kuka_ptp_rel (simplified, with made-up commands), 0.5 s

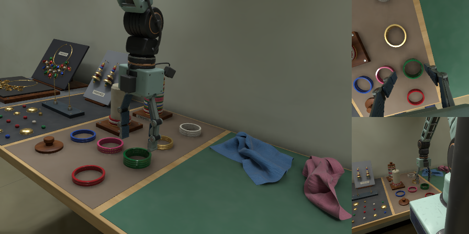R joints 25 38 16 110 -17 34 5, 482 -96 64, 0 0 -100, -4 -100 0, 89. Torso joints 375. Base. Camera 14 -524 355, 78 53 -34, 59 -80 9

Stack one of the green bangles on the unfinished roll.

PTP_REL {A1 0.86, A2 0.37, A3 -0.24, A4 0.19, A5 -0.13, A6 -0.58, A7 -0.90}
